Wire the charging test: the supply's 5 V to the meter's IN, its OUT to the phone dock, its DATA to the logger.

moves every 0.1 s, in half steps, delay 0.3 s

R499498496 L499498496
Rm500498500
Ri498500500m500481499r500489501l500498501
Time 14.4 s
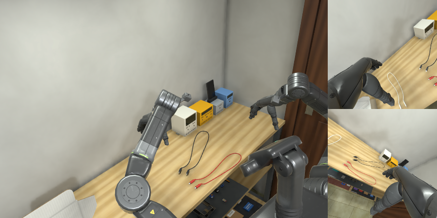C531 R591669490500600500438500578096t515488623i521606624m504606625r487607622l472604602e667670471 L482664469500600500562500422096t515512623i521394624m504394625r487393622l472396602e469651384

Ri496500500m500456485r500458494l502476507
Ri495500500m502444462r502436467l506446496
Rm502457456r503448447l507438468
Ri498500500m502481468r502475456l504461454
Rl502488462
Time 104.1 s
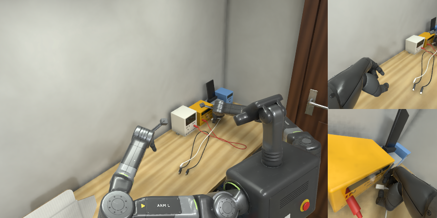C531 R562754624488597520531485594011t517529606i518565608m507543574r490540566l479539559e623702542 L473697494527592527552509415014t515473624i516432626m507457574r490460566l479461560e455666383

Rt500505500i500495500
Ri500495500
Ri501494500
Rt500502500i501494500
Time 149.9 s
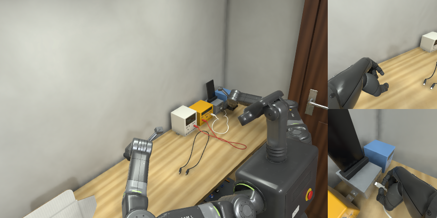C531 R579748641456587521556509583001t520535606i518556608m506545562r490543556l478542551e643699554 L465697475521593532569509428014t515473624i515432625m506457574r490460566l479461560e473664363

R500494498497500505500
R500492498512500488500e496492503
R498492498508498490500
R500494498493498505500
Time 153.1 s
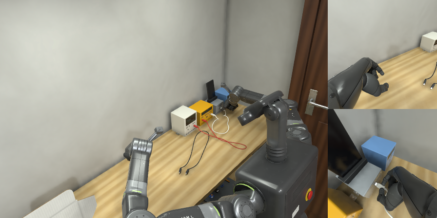C531 R578747641446583512553523582001t518534607i518556609m506545562r490543556l478542551e643698554 L465697475521593532569509428014t515473624i515432625m506457574r490460566l479461560e473665363

R498492498517494471500
R497494496519498470500
R497496496522504476500
R497496496524500484500
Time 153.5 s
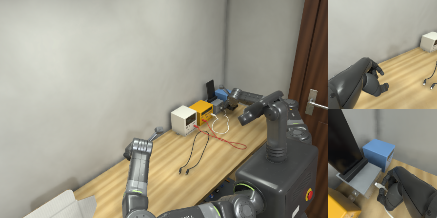C531 R578747641454587519556511582001t518534607i518556609m506545562r490543556l478542551e643698554 L465697475521593532569509428014t515473624i515432625m506457574r490460566l479461560e473665363

R500498498523494490500
R500500500515498495500
R500500500504506499500
R498498498490502502500i502488493
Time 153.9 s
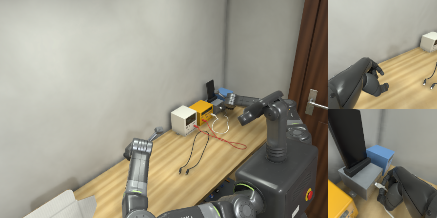C531 R578747641468589533555489583001t518534607i518556609m506545562r490543556l478542551e641699555 L465697475521593532569509428014t515473624i515432625m506457574r490460566l478461560e473665363

R498494500483496505500
R498494502478496516500
R500498500479502522500
R498498498489502518500
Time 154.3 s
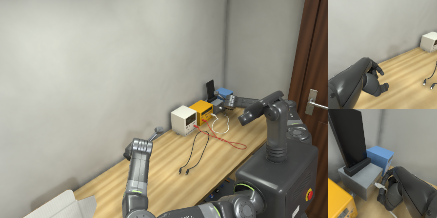C531 R578747641468589531555491583001t517534607i525555608m506545562r490543556l478542551e641699555 L465697475521593532569509428014t515473624i515432625m506457574r490460566l479461560e473665363

Rt505514491i495491495
hold
hold
R501498496
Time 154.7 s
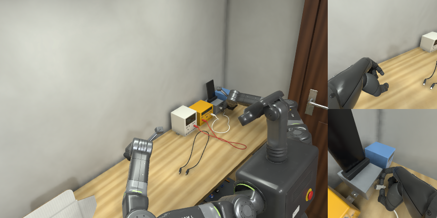C531 R578747641458588524556504583000t515534607i526553607m506545562r490543556l478542551e642699554 L465697475521593532569509428014t515473624i515432625m506457574r490460566l479461560e473665363

R505498495
R509498492t506515490i495490494
R510496490
R508496490
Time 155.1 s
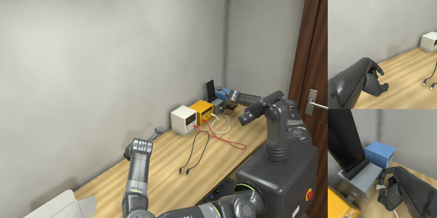C531 R578747641458587524556504583000t516534607i526554607m506545562r490543556l478542551e642699554 L465697475521593532569509428014t515473624i515432625m506457574r490460566l479461560e473665363

Ri500490495
hold
hold
R500496498
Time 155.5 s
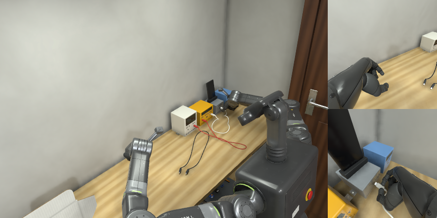C531 R580747640458588524556504583001t519534607i519555608m506545562r490543556l478542551e644699554 L465697475521593532569509428014t515473624i515432625m506457574r490460566l478461560e473665363

Rt502515490i498489493
R502496498498500500500
R500496500494502503500
R498498500489504506500i501492496
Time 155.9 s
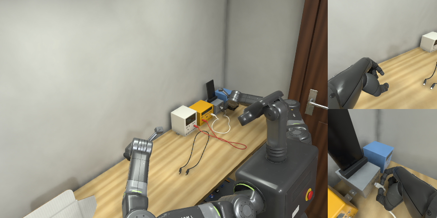C531 R579747640458588524556504583001t520534607i522555608m506545562r490543556l478542551e645699554 L465697475521593532569509428014t515473624i515432625m506457574r490460566l478461560e473665363

R498498500489502506500
R498498502
R496498503
hold
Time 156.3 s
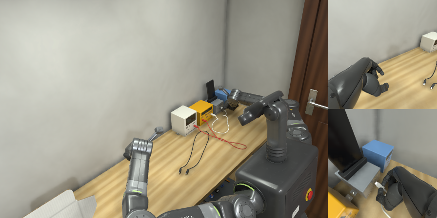C531 R579747640456588520557510582001t520534607i519555607m506545562r490543556l478542551e643699554 L465697475521593532569509428014t515473624i515432625m506457574r490460566l479461560e473665363

R498498500497502505500
R500498500492502510500
R500498498500500500500
R500498500514498485500e498494500
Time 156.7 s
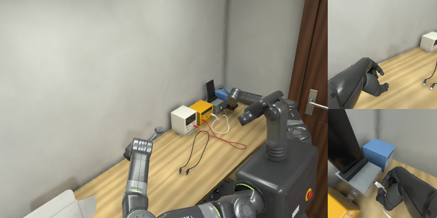C531 R578747640454587518557513581001t520534607i519555607m506545562r490543556l478542551e642699554 L465697475521593532569509428014t515473624i515432625m506457574r490460566l478461560e473665363

R500498500509500492500
R500498500492500510500
R500500500493500507500
R500498498510500490500
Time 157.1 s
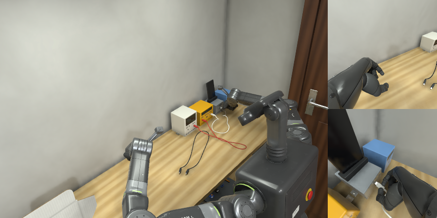C531 R579748641458588520557508582001t520534607i519555608m506545562r490543556l478542551e642699554 L465697475521593532569509428014t515473624i515432625m506457574r490460566l479461560e473665363

R498498498507500493500
R498498498490500510500
R500496498493500507500
R500492498510500490500
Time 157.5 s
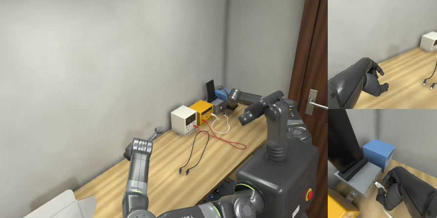C531 R579748641457588521557508582001t520534607i519555608m506545562r490543556l478542551e642699554 L465697475521593531569509428014t515473624i515432625m506457574r490460566l479461560e473665363

R500492498510498488500
R498494498494498503500t501515490i502492497
R500494500484498513500
R500496500480498516500
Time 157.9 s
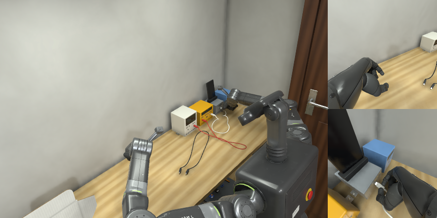C531 R579748641458588521557508582001t520534607i519555608m506545562r490543556l478542551e642699554 L465697475521593531569509428014t515473624i515432625m506457574r490460566l478461560e473665363

R498496498482502515500i500490496
R497496496488506512500
R498496498499504506500
R500498500510496500500
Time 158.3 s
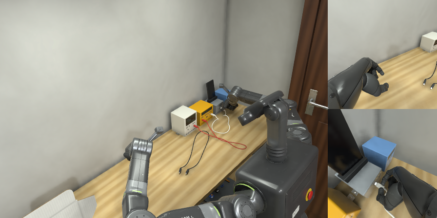C531 R578748640451586511555521581001t520534607i520556609m506545562r490543556l478542551e641699555 L465696475521593532569509428014t515473624i515432625m506457574r490460566l478461560e473665363

R500496498517498493500
R497496496520504484500e502494500
R497494496519502479500
R498492498516496473500
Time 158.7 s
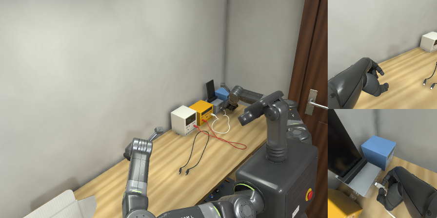C531 R578747641449585514555520581001t519534607i518556609m506545562r490543556l478542551e642699554 L465697475521593531569509428014t515473624i515432625m506457574r490460566l478461560e473665363

R498494500512498478500
R498496498510504486500
R498498498508502499500
R498498500501496508500
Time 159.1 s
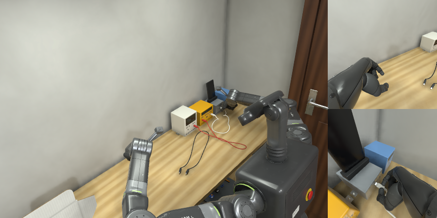C531 R578747641463590524557501582001t519534607i518556609m506545562r490543556l478542551e640698555 L465697475521593532569509428014t515473624i515432625m506457574r490460566l478461560e473665363

R498498500493496516500
R496498501483500517500i502490494
R496496501484502513500
hold
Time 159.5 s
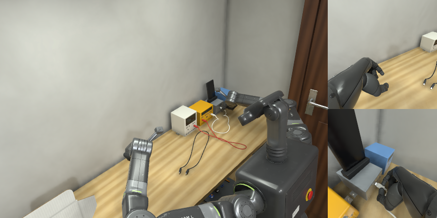C531 R578747641462589526557501582001t518534607i518556609m506545562r490543556l478542551e641698555 L465697475521593532569509428014t515473624i515432625m506457574r490460566l478461560e473665363

hold
R500494498508498488500
R501492496517496479500
R501494494518500477500
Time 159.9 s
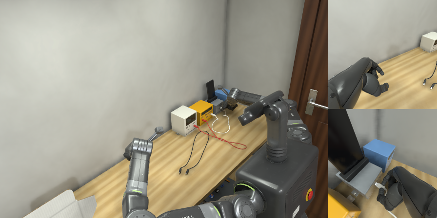C531 R578747641456588519557511581001t518534607i518556609m506545562r490543556l478542551e641698555 L465697475521593532569509428014t515473624i515432625m506457574r490460566l479461560e473665363

R499496494515506483500
R500498498511502494500
R500500500507494503500 L502498498
R500500500500498510500
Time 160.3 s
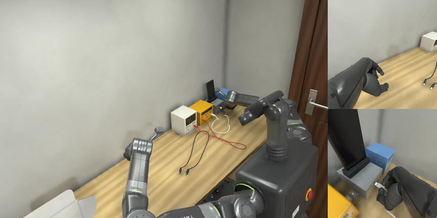C531 R578747641467590527557496582001t519534607i518556609m506545562r490543556l478542551e640698555 L465697475521593532569509428014t515473624i515432625m506457574r490460566l479461560e473665363

R500498498490504514500
R502498500478502516500e496490503
R502496502472496517500
R502494502473500519500
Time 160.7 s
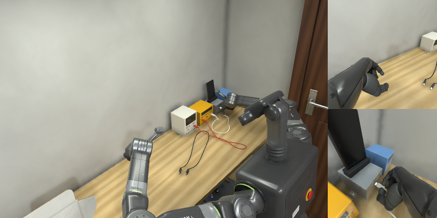C531 R578747641464588530557495582001t519534607i518556609m506545562r490543556l478542551e641699554 L465697475521593532569509428014t515473624i515432625m506457574r490460566l478461560e473665363

R500496500475504523500
R500498500482502523500
R500500500490496522500
R498498498496500515500
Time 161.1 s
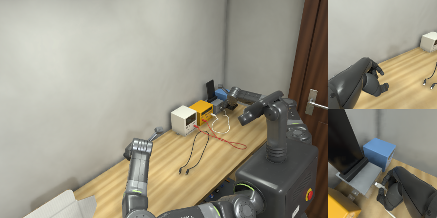C531 R578747640453587514557518581001t519534607i518556609m506545562r490543556l478542551e641698555 L465697475521593532569509428014t515473624i515432625m506457574r490460566l478461560e473665364

R498496498499504504500
R496494499503500491500
R496494501507494483500
R496494501517496479500t501514491
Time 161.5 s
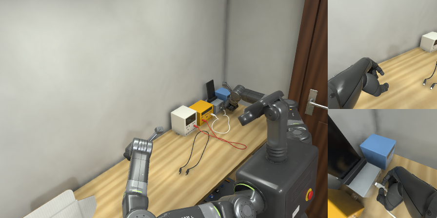C531 R578747640442581508554530578001t519534607i518556609m506545562r490543556l478542551e642699554 L465697475521593532569509428014t515473624i515432625m506457574r490460566l479461560e473665364

R494496499521502480500
R493496497516502487500
hold
R496496499
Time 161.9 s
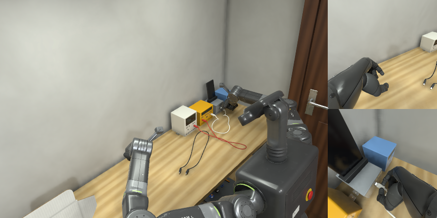C531 R578747641452586514555518581001t518534607i518556609m506545562r490543556l478542551e641698555 L465697475521593532569509428014t515473624i515432625m506457574r490460566l478461560e473665364

hold
Rt502516490i502487493
Rt502518488i503485491
Ri502484490
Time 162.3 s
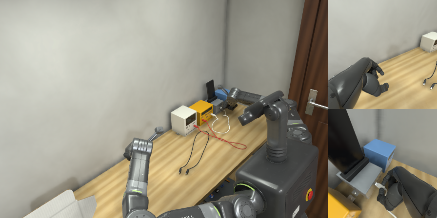C531 R578747641455588518557512582001t518534606i518556609m506545562r490543556l478542551e641698555 L465697475521593532569509428014t515473624i515432625m506457574r490460566l479461560e473665364

R494494499496502499500t502519487i500484490
R494494499492502499500
R492494499490502500500
R490494500490502500500
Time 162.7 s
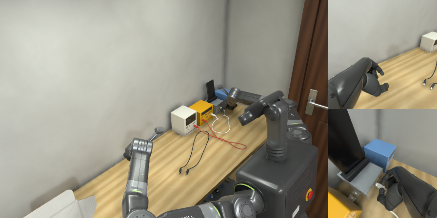C531 R577747641455588518557512582001t517535607i520556609m506545562r490543556l478542551e641698555 L465697475521593532569509428014t515473624i515432625m506457574r490460566l478461560e473665363

R490496500
R490496502504498499500
R490498502514496500500
R492498501520496501500
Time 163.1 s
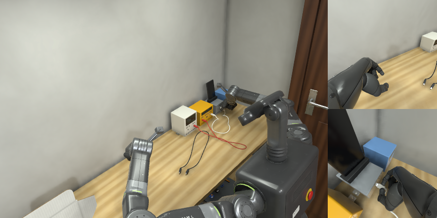C531 R577747641456589512559518579001t516535607i519556609m506545562r490543556l478542551e637698555 L465697475521593532569509428014t515473624i515432625m506457574r490460566l478461560e473665364

R492500499520496501500
R490498500516496499500e510498498
R490496500502498500500
R490494502488502500500t506518487i503484490
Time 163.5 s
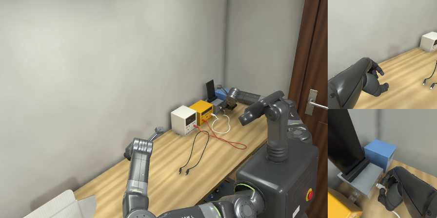C531 R577747641455587520557510582001t516535607i519556609m506545562r490543556l478542551e640699555 L465696475521593532569509428014t515473624i515432625m506457574r490460566l479461560e473665364

R488494502482502499500
R488494502486502498500
R489494504498500500500
R487496504506498501500
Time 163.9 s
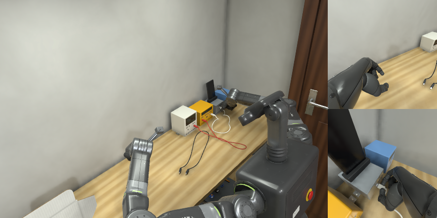C531 R577747641455587519557511581001t515535607i519556609m506545562r490543556l478542551e640698555 L465696475521593532569509428014t515473624i515432625m506457574r490460566l478461560e473665364

R487496504508498501500
R488494502
hold
hold
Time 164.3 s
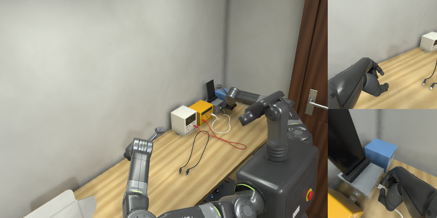C531 R577747642455588518557512581001t515535607i519557609m506545562r490543556l478542551e638698555 L465696475521593532569509428014t515473624i515432625m506457574r490460566l478461560e473665364

hold
hold
hold
hold
hold
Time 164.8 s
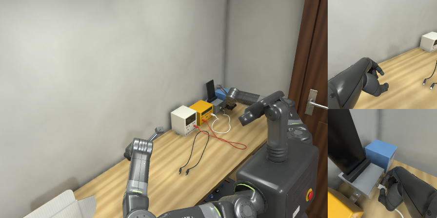C531 R576747642455587519557511581001t515535607i519557609m506545562r490543556l478542551e639698555 L465696475521593532569509428014t515473624i515432625m506457574r490460566l479461560e473665364

Rt508519487
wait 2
R498496498 L504506522
R503498495 L510514545500500498500
R507498493 L519520572498502498500
R510500490498500498500 L525524587498504498500e487460588
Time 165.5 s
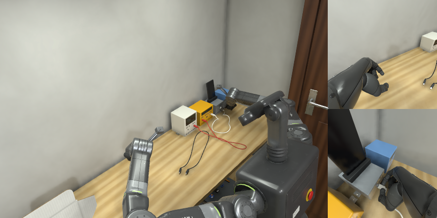C531 R576747641455587519557511581001t515535607i519557609m506545562r490543556l478542551e639698555 L465696475521593532569509428014t515473624i515432625m506457574r490460566l478461560e473665364

R510500490495502493500 L529526596497506496500e489462601
R510498488493504485500 L529528596497506496500e492474605
R506496489493506481500t503519487i503486492 L529530595497506496500e496484606
R505494491491506481500 L529530595497508496500
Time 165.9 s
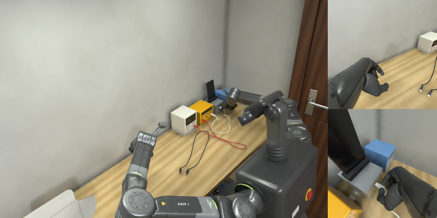C531 R578747640456588518557512581001t519534607i519556608m506545562r490543556l478542551e641698555 L469701491523593529568506427014t515473624i515432625m506457574r490460566l479461560e470659377

R503496493491506481500 L529532595497508496500
R503496493491506481500 L529532596497508496500
R501496494491506483500 L529534595495510497500e514516605
R499496496491508483500 L530534592495510495500e518524606
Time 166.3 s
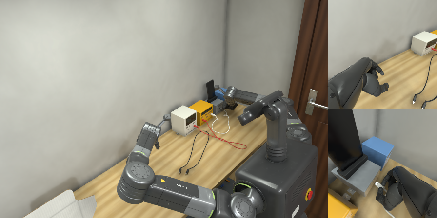C531 R580748638469594514562509578001t521534607i519555607m506545562r490543556l478542551e636696556 L477709514528593524563501422014t515473624i515432625m506457574r490460566l478461560e470655405

R499496496489506482500 L530536592495510495500e522534602
R497492496491506483500 L530536592495512495500e526542603
R499496496494504489500t501520486i503487493 L530542590495512497500
L530544588495510497500
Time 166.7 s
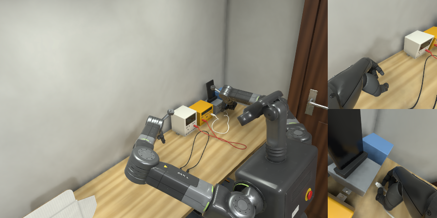C531 R580748638480598509566507575001t521534607i519555607m506545562r490543556l478542551e630696557 L482716532532593519558496419014t515473624i515432625m506457574r490460566l478461560e472658421

L528538580495508497500
L526536567495506497500
L521530551498504498500
L516522536500502500500
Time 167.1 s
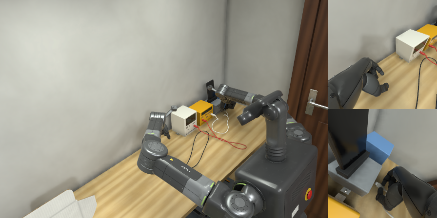C531 R580748638487599505568505573001t521534607i519555607m506545562r490543556l478542551e623695557 L489725551537592512551491414014t515473624i515432625m506457574r490460566l479461560e479669442

L507510517500502500500
L503502504
hold
hold
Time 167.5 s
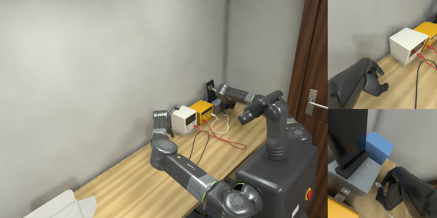C531 R580748638487599505568505573001t521534607i519555607m506545562r490543556l478542551e623695557 L493731561538592508548488413014t515473624i515432625m506457574r490460566l479461560e488678456

hold
hold
R511510492495496507500t500520485
R518522489488494514500
R518532489487492517500
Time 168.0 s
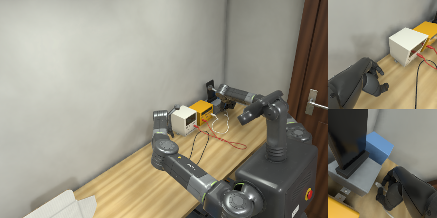C531 R580747638487599505568505573001t521534607i519555607m506545562r490543556l478542551e623695557 L493731562539592508547488413014t515473624i515432625m506457574r490460566l478461560e489679457

R509532492488494514500t500515489i502490495
R505522493491496508500t500506497i501496499
Rt500499500i500501500
R499498496t500498500
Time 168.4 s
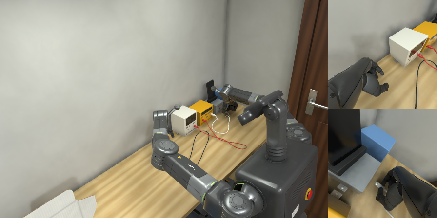C531 R583752636479598498565515575001t521534607i519555608m506545562r490543556l478542551e628697557 L493731562538592508547488413014t515473624i515432625m506457574r490460566l478461560e489679457

Rt500497500i499502500
Rt500497500i499503500
Rt500494501i499507500m500499502r500499501l500499501
Rt498495500i499508500m500499506r500499504
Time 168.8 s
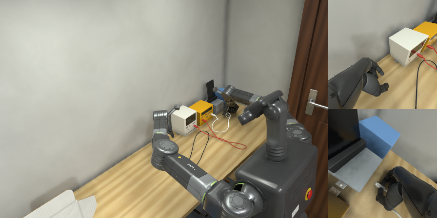C531 R583755636476597494563520575002t521533607i519556608m506545562r490543556l478542551e629698556 L493731562538592508547488413014t515473624i515432625m506457574r490460566l479461560e489679457

Rt497499499i499506500m500499508l501498505
Rm500499507r500499507l501499504
Rm500500506l501498504
Rr500499505l501498503
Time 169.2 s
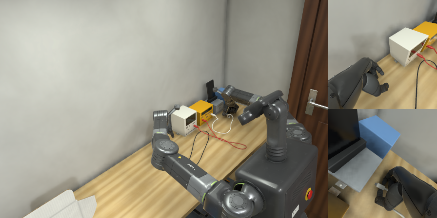C531 R583755636476597494563520575011t520527608i518562608m506544565r490542557l478541551e628698556 L493731562538592508547488413014t515473624i515432625m506457574r490460566l479461560e489679457

Rr500500502l501499503
Rm500500501r500500502
Rm500500501
Ri500499500l500501501
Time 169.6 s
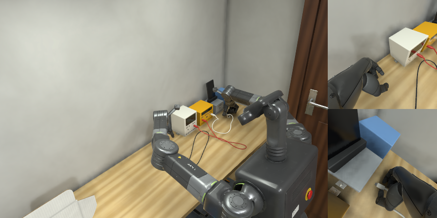C531 R583755636476597494563520575011t518529606i517565608m506543573r490541564l479539557e628698556 L493731562538592508547488413014t515473624i515432625m506457574r490460566l479461560e489679457

R502496498502500502500
R501498496513502502500
R503500493523504502500
R501500492527504503500e542500495
R501500494527504505500
